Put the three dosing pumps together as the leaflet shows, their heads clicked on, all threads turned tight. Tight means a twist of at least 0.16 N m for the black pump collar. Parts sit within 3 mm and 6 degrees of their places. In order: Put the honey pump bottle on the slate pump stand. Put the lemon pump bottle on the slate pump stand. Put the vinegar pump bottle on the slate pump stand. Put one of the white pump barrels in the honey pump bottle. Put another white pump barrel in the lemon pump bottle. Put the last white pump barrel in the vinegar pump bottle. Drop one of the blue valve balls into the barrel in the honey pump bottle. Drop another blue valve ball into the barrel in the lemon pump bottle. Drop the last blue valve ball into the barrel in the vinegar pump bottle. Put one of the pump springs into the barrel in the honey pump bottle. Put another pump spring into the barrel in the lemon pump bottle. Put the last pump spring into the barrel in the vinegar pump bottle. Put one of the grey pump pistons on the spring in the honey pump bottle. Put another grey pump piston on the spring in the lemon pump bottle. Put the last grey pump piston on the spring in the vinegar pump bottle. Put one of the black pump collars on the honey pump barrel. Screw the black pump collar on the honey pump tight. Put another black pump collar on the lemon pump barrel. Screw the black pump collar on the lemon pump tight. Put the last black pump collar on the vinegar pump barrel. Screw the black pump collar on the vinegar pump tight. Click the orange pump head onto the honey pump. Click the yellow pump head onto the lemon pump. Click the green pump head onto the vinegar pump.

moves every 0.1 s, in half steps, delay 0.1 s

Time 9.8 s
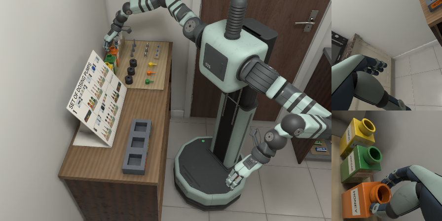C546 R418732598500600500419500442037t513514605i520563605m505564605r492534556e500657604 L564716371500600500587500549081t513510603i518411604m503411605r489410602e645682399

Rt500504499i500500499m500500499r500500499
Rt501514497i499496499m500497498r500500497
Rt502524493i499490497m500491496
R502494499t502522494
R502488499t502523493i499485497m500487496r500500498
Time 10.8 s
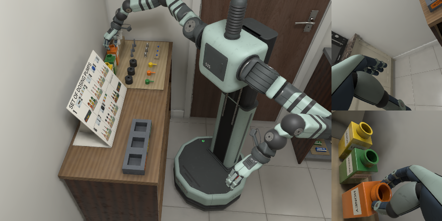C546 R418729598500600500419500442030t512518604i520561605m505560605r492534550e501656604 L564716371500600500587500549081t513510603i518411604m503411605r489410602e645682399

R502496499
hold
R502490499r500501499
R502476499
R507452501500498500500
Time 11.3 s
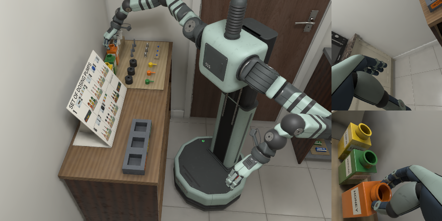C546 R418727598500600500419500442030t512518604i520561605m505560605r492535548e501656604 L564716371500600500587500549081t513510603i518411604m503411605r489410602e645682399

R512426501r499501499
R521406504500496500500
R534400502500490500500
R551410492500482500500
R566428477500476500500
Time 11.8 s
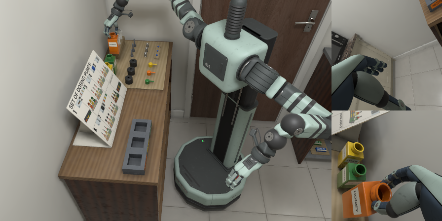C546 R423706599500600500423500437030t512518604i520561605m505560605r491536547e506646605 L564716371500600500587500549081t513510603i518411604m503411605r489410602e645682399

R572452455500472500500
R570476431499470498500
R560494414499472498500
R547506404498476501500
R538510400498482501500
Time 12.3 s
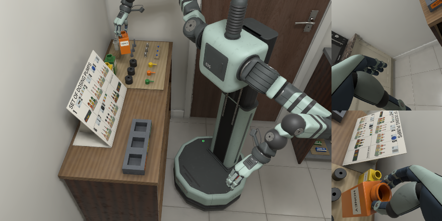C546 R441698582500600501441501419030t513518604i520561605m505560605r491536547e520639606 L564716371500600500587500549081t513510603i518411604m503411605r489410602e645682399

R531512398500486500500
R526512396500486500500
R523510395498488501500
R521512394498492501500
R519512395500494500500
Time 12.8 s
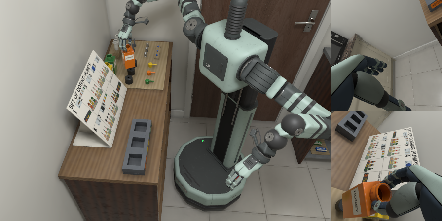C546 R449702554499600501452500412030t513518604i520561605m505560605r491536547e519643608 L564716371500600500587500549081t513510603i518411604m503411605r489410602e645682399

R516510394499494498500
R516510394e422566487
R514510395e408586475
R512508394e399582455 L501498502
R512508394e401570439
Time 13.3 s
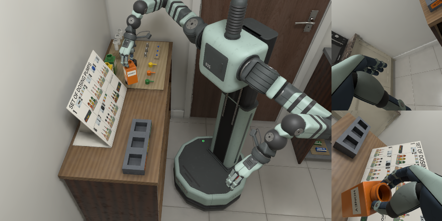C546 R453706524500600500455500411030t513518604i520561605m505560605r491536547e500657604 L564716371500600501587500549081t513510603i518411604m503411605r489410602e645682399

R512508394e405548424 Le500500500
R512506394501504502500e411524415
R512506394501506502500e422506408 Le500502500
R514506393500506500500e430492402
R512506394500506500500e442478399 Le499498498
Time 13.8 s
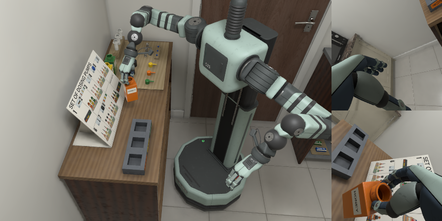C546 R456708495499600501453500412030t513518604i520561605m505560605r491536547e475668582 L564716371500600501587500549081t513510603i518411604m503411605r489410602e645682399

R510506395498508501500e453468396
R511504397499510503500e463460394
R511504397499512503500e474448389
R511504397500514500500e485448384
R510504395500514500500e496454383
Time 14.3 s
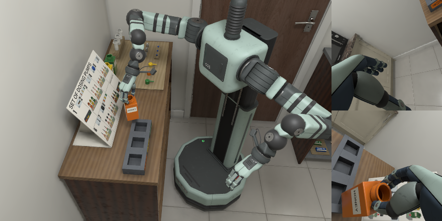C546 R458711465499600501444500417030t513518604i520561605m505560605r491536547e463658553 L564716371500600501587500549081t513510603i518411604m503411605r489410602e645681399

R510504395498516501500e505474379
R511504397498518501500e515484377
R513506398498520501500e528482376
R513504398499522503500e541482376
R514506399499524503500
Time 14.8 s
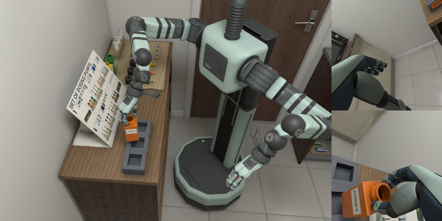C546 R461713435499600501431500428030t513518604i520561605m505560605r491536547e466650520 L564716370500600501587500549081t513510603i518411604m503411605r489410602e645681399

R516510408498524501500
R515514421498522501500
R511518447498516501500
R505520478498508501500
R501516497500504500500
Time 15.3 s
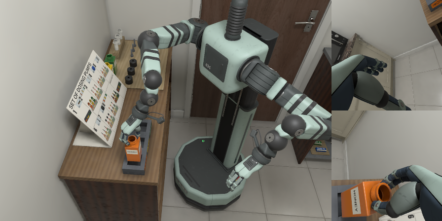C546 R465717414499600501418500442030t513518604i520561605m505560605r491536547e481651492 L564716370500600501587500549081t513510603i518411604m503411605r489410602e645682399

R500508504
hold
hold
hold
R502496504
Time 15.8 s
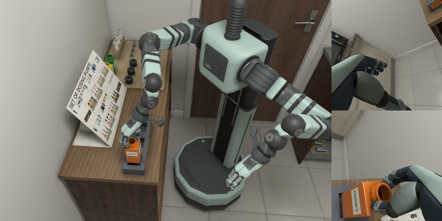C546 R465719414499600502418500443030t513518604i520561605m505560605r491536547e482653491 L564716370500600501587500549081t513510603i518411604m503411605r489410602e645682399

hold
R499496507
hold
Rt501524493i498486496m501490497
hold
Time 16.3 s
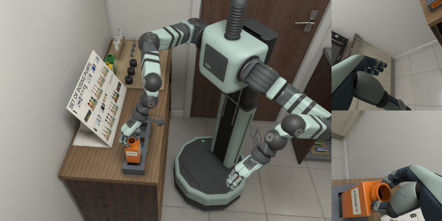C546 R465719414499600501418500443030t513518604i520561605m505560605r491536547e482653491 L564716370500600501587500549081t513510603i518411604m503411605r489410602e645682399

hold
R501504502497498499500
R501512502
R501518502
R503518501
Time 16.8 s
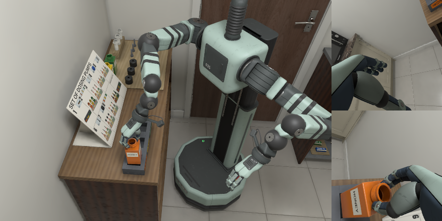C546 R465721414499600500418500442030t511518604i520560605m506560605r491536547e481654491 L564716370500600501587500549081t513510603i518411604m503411605r489410602e645682399

R502518504t504524492
R502514504
R502506504
hold
hold
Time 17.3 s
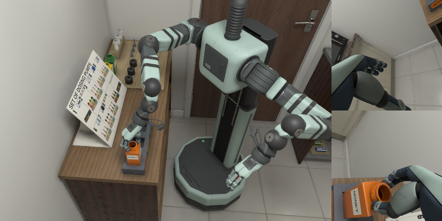C546 R465725414499600500418500442030t512518604i520560605m506560605r491536547e481656491 L564716370500600501587500549081t513510603i518411604m503411605r489410602e645682399

R502506504
R502516504
R502522504
R502522504t502518495i499490497m499492497
R502512504t501506499i500497499m500497499
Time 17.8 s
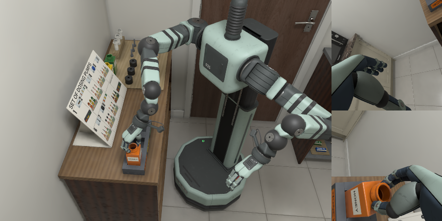C546 R465730414499600501418500442030t512518604i520561605m506560605r491536547e481658491 L564716370500600501587500549081t513510603i518411604m503411605r489410602e645682399

Rt500499500i500501500m500501500
hold
Ri500501500m500501500
Rt500500499i500501500m500501500
Rt500498500i500503500m500503500
Rt500493500i500506500m500507500r500499502
Rt501491500i500507500m500508500r500499504
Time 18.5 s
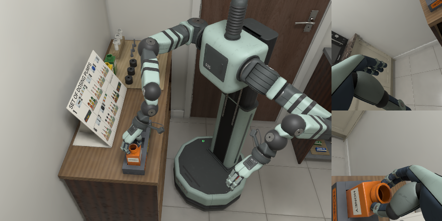C546 R465731414499600500418500442037t512514604i520564605m506563605r491536547e481659490 L564716370500600501587500549081t513510603i518411604m503411605r489410602e645682399

Rt501494500r500499504
Rt500498500r500499505
Rr501499504
R501496502r501499504
R501484502e501500502
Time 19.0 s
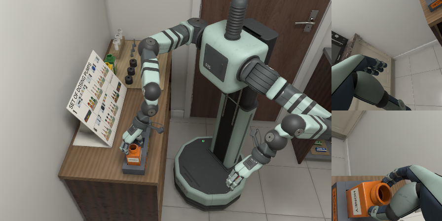C546 R465731414499600500418500442050t512508604i520570605m506570605r492534554e481659490 L564716370500600501587500549081t513510603i518411604m503411605r489410602e645681399

R500470504r500500501
R493462514
R487458525
R474462553
R461468579500498500500
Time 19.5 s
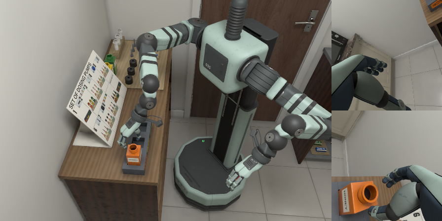C546 R463722417499600500418499442050t512508604i520570605m506570605r492534555e479655493 L564716370500600501587500549081t513510603i518411604m503411605r489410602e645681399

R457474596
R461478603499498498500e455490599
R468482604e462498600
R472484604i500501500e471496603
R475484605e480496603
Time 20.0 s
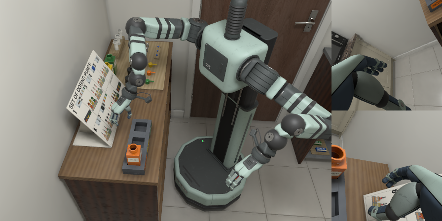C546 R452716444499600500419499441050t512508604i520570605m506570605r492534555e467651519 L564716371500600501587500549081t513510603i518411604m503411605r489410602e645681399

R476486607e488500606
R478486608
R481486609
R485488609
R487488609
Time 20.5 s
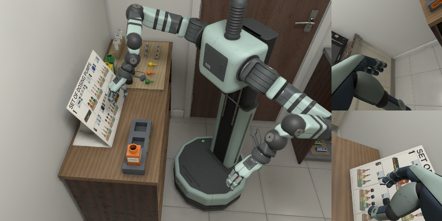C546 R445712473499600500419499441050t512508604i520571605m506570605r492534555e464650549 L564716371500600501587500549081t513510603i518411604m503411605r489410602e645681399

R488488610
R490488610501502497500t500499500m499501500e538528604
R490486610499504498500
R490488610500504500500
R492488609500504500500
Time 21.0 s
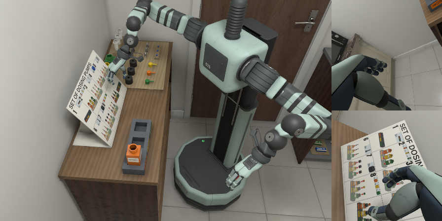C546 R441709503500600499418499443051t512508604i520571605m505571605r492534555e474656579 L564716371500600501587500549081t513510603i518411604m503411605r489410602e645681399

R492490609502504499500i500501500
R490490610502506499500
R487490609500508500500
R485492608500508500500
R479494606502510499500
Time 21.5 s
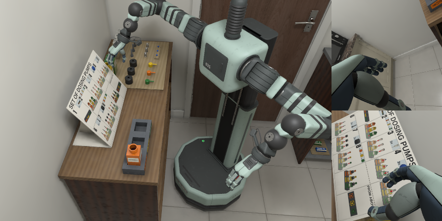C546 R438706533500600500415500447052t512507604i520572605m505571605r492534555e491665599 L564716371500600501587500549081t513510603i518411604m503411605r489410602e645681399

R468500604502514499500
R456508597500516500500
R439524573500518500500
R427540548502518499500
R433558521502516499500
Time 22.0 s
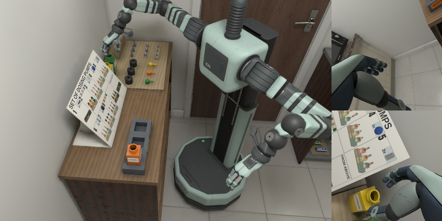C546 R425710557501600500409501460052t512507604i520572605m505571605r492534555e499670604 L564716371500600500587500549081t513510603i518411604m503411605r489410602e645681399

R446568502501512502500
R472558495
R494538496501502502500
R502518499
hold
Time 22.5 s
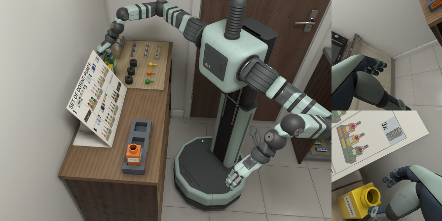C546 R415724558501600500406501466052t512507604i520572605m505571605r492534555e495668601 L564716371500600501587500549081t513510603i518411604m503411605r489410602e645681399

hold
hold
hold
R504498498
R503500497
R503500497
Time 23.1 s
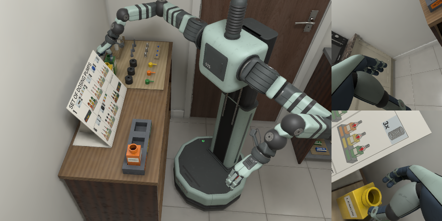C546 R415724558501600500406501466052t512507604i520572605m505571605r492534555e495668601 L564716371500600501587500549081t513510603i518411604m503411605r489410602e645681399

hold
hold
R501514502
R502530504503500501500
R502534504
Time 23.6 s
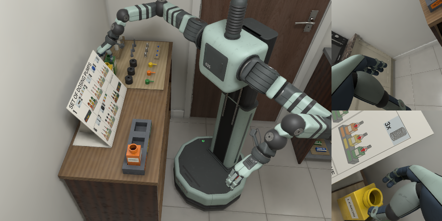C546 R415726557501600500406501466052t512507604i520572605m505571605r492534555e494668601 L564716371500600501587500549081t513510603i518411604m503411605r489410602e645681399

R501528502
R502516499
R502504499
hold
Rt500503500i500498500m500499500
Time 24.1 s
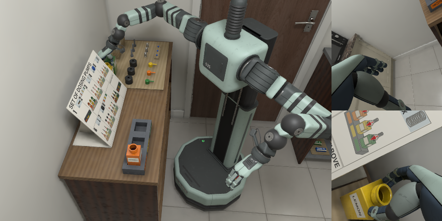C546 R415732557500600501406501466052t512507604i520572605m505571605r492534555e494669601 L564716371500600501587500549081t513510603i518411604m503411605r489410602e645681399

Rt500506500i500494500m500495500
Rt500510500i500491500m500492500
Rt500511500i500489500m500489500
Rt500511500i500489500m500489500
Rt501503500i500499500m500499500
Rt501512497i499497499m500498498r500500498
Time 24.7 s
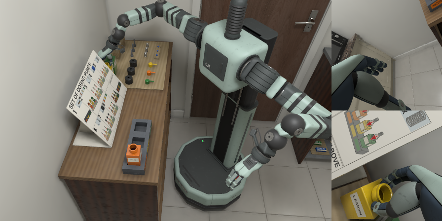C546 R415732557500600501406501466032t512516605i520561605m505561605r492534555e494669601 L564716371500600501587500549081t513510603i518411604m503411605r489410602e645681399

Rt502522494i499494498m500494497
Rt502522494i499491498m500491497r500500497
R503490501t502523493i499486497m500486496
R503484501r500500498
R502480499t502523493r500500498
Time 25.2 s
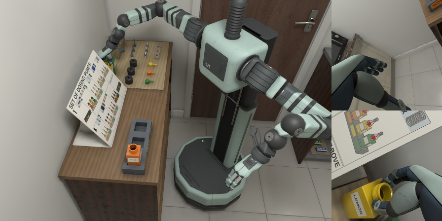C546 R415732558501600502406501466030t513519604i520561605m505562605r492534552e494669601 L564716371500600501587500549081t513510603i518411604m503411605r489410602e645681399

R502480499t502524492r500500498
R502484499
Rr500500498
hold
hold
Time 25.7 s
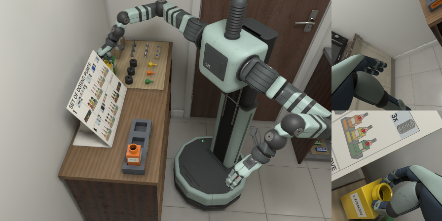C546 R415728557500600501406501466030t513519604i521560605m505561605r492534550e494669601 L564716371500600500587500549081t513510603i518411604m503411605r489410602e645681399

R503482501r500501498
R504464500
R510436502498498501500
R516412506500494500500
R528400509500488500500r500501500
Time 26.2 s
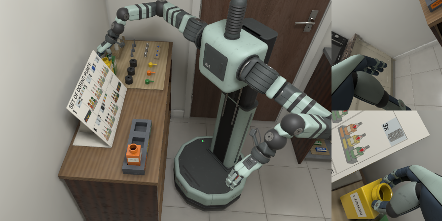C546 R416721558500600501406500466030t513519604i521560605m505562605r492535547e495668602 L564716371500600501587500549081t513510603i518411604m503411605r489410602e645681399

R540402511500484500500
R538428512500484500500
R531454506499484498500
R528468503501486497500
R525470502500486500500e511484506 Le499500498
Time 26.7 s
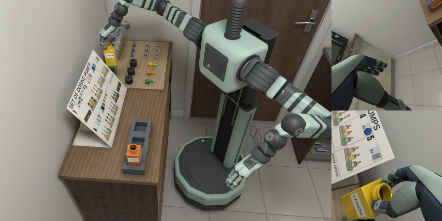C546 R424700560500600501411500454030t513519604i521560605m505562605r492536547e497668603 L564716371500600501587500549081t513510603i518411604m503411605r489410602e645681399

R527470501500486500500e518476512 Le500502500
R537468494500480500500e520472511 Le500504500
R544466485501474502500e521476508
R546476462500470500500e511484506
R546488436500468500500
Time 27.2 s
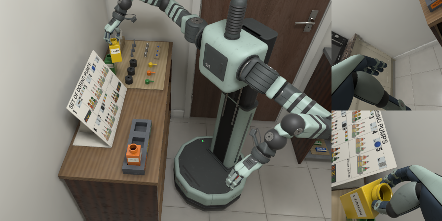C546 R432693559500600501421501439030t513519604i521560605m505562605r492536547e501663605 L564716371500600501587500549081t513510603i518411604m503411605r489410602e645682399

R538502413500472500500
R529512399500480500500
R523516395500488500500
R520516393
R518518393
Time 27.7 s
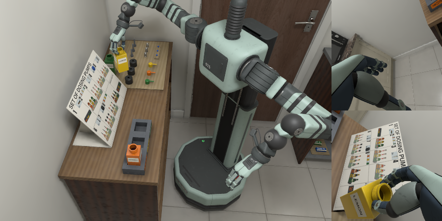C546 R442694536500600502436501423030t513519604i521560605m505562605r492536547e494663601 L564716371500600501587500549081t513510603i518411604m503411605r489410602e645682399

R518518393498504501500e441498445
R518516393498508501500e439486437
R518514393498510501500e438480429
R520516393500512500500e438470416
R522518392501514502500e443458403
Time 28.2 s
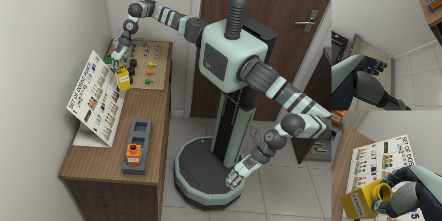C546 R446700506499600501433501426030t513519604i521560605m505562605r492536547e477661585 L564716371500600500587500549081t513510603i518411604m503411605r489410602e645682399

R523516394501516502500e453448394
R523514395498516501500e466442384
R528514396498518501500e478434378
R529514397498522501500e493432363
R531514398499524503500e510434355
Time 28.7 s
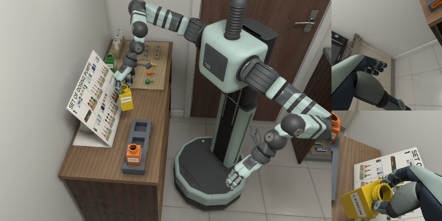C546 R453705476499600502423501437030t513519604i521560605m505562605r492536547e466646554 L564716371500600501587500549081t513510603i518411604m503411605r489410602e645682399

R535516397500524500500e530440351
R537518400500524500500e547450350
R539520401499524503500e559466353
R540524412499524503500e564486368
R536530429498522501500e559506392
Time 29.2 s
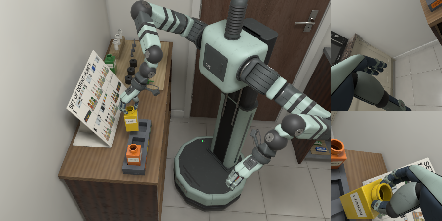C546 R462711448499600502410500456030t513519604i521560605m505562605r492536547e476631514 L564716370500600501587500549081t513510603i518411604m503411605r489410602e645682399

R524530456498514501500e538516428
R511526484498506501500
R502516499
R500506504
hold
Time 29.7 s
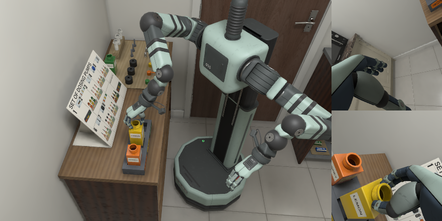C546 R467719436499600502405499467030t513519604i521560605m505562605r492536547e484634497 L564716370500600501587500549081t513510603i518411604m503411605r489410602e645682399

hold
hold
hold
hold
R499496507
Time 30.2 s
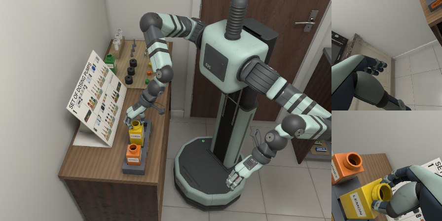C546 R467719436499600502406499467030t513519604i521560605m505562605r492536547e484634497 L564716370500600501587500549081t513510603i518411604m503411605r489410602e645682399

hold
hold
R502498504
hold
R502500504
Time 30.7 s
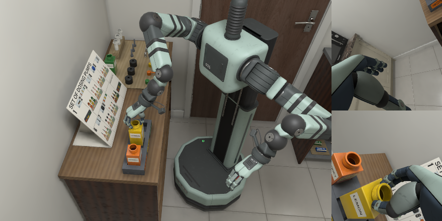C546 R467719437499600502406499467030t513519604i521560605m505562605r492536547e484634498 L564716370500600501587500549081t513510603i518411604m503411605r489410602e645682399

R502506504
R502514504500502500500
R500518504
R500518504
R502518504
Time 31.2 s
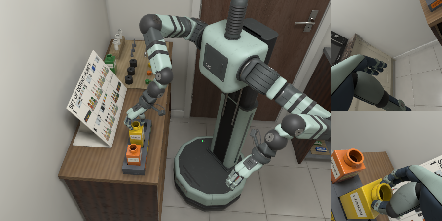C546 R467722437499600502405499468030t513519604i521560605m505562605r492536547e484636497 L564716370500600501587500549081t513510603i518411604m503411605r489410602e645682399

R502514504t503524493r500501499
hold
hold
R502506504
R502518504
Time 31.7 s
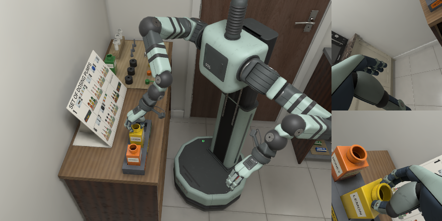C546 R467726437499600502405499468030t513519604i521560605m505561605r492536546e483638496 L564716370500600501587500549081t513510603i518411604m503411605r489410602e645682399

R501522502
R501522502t502519495i498490498m500491497
Rt501507499i499497499m500497499
R502502504t500499500i500501500m500501500
hold
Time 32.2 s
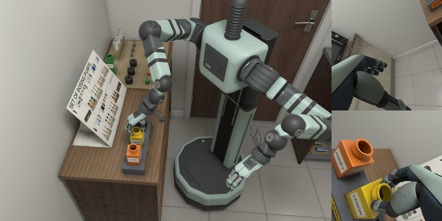C546 R467731437499600502405499468031t513518605i520560605m505561605r492536546e483641494 L564716370500600501587500549081t513510603i518411604m503411605r489410602e645682399

Ri500501500m500501500
Rt500499500
Rt500497500i500503500m500503500
Rt500492500i500507500m500507500r500499503
Rt500492500i500509500m500510500r500498505
Ri500505500m500506500r500498506
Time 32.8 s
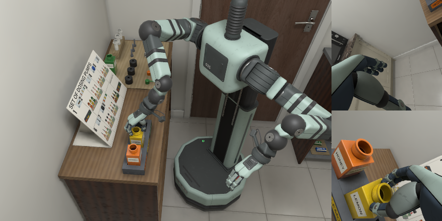C546 R467731437499600502405499468043t513512605i521567605m505568605r492536548e483641494 L564716370500600501587500549081t513510603i518411604m503411605r489410602e645682399

Rm500501500r500498505
Rt500499500i499500500r500499504
R499496503m500498500
R499484503r500500502
R500468504
